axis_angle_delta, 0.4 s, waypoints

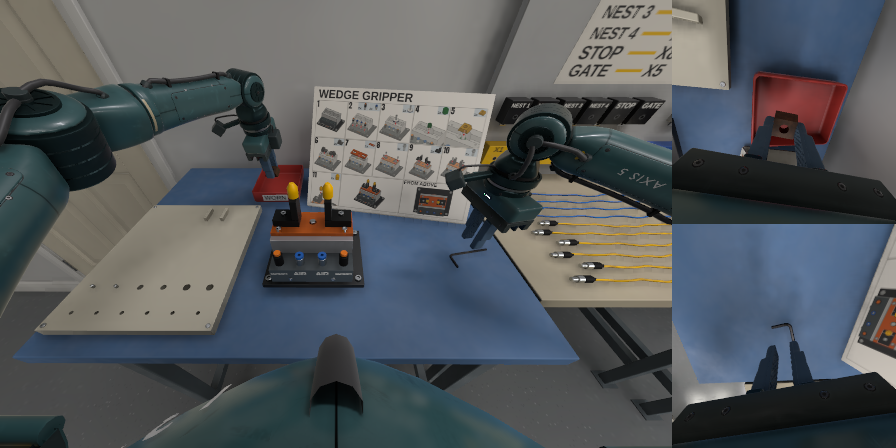R 419 -273 921, 1 0 -100, 98 19 1, 18. L 666 178 935, 22 -2 -98, 97 -8 22, 29. Base. Head 0 43. Camera 112 0 1245, 73 0 -68, 0 -100 0

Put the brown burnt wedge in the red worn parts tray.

right position: 0.0 0.0 0.0; rotation: 0.87 0.49 -0.01 0.1
left position: 1.7 -0.6 -1.5; rotation: 0.11 -0.99 -0.13 0.8; gripper: 0.0
base: 0.0 0.0 0.0
